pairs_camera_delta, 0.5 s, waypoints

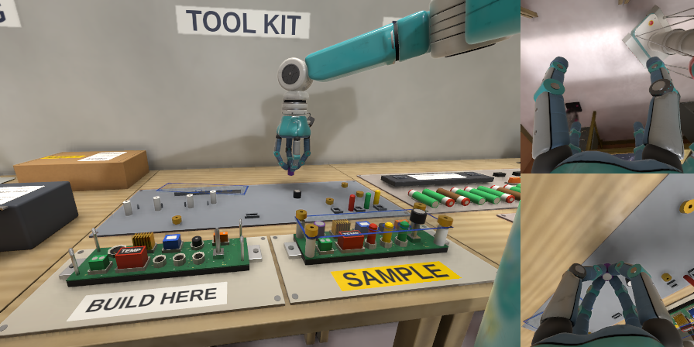R 81 -20 565, -1 95 30, 11 30 -95, 11, tips 0 -11 122, 11 0 122, 0 13 122, -13 0 122. L -446 -23 -232, 0 96 29, 70 -21 68, 126, tips 0 73 123, 73 0 123, 0 -73 123, -73 0 123. Base. Head -46 17. Camera 1058, 0 -96 -29

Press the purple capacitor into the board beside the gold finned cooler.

R: position x=-74 y=-2 z=-81 rotation rx=-0.3 ry=+9.5 rz=+2.9 grip=-11 thumb thumb_x=+0 thumb_y=+13 thumb_z=-8 index index_x=-18 index_y=+0 index_z=-11 middle middle_x=+0 middle_y=-22 middle_z=-13 ring ring_x=+21 ring_y=+0 ring_z=-12 | L: position x=+0 y=+0 z=+0 | base forward=+0 left=+0 turn_left=+0.0
